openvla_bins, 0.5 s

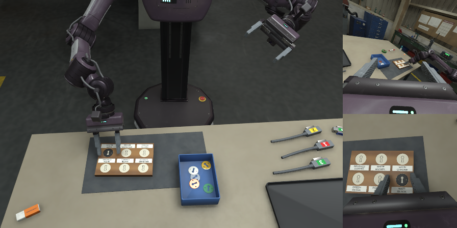R -204 119 876, 5 96 29, -99 7 -8, 51. L 284 -212 833, -72 56 -41, -67 -72 19, 110. Camera 1529, 1 -66 -75

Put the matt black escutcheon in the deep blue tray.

128 128 128 127 128 128 7 128 128 128 128 128 128 255
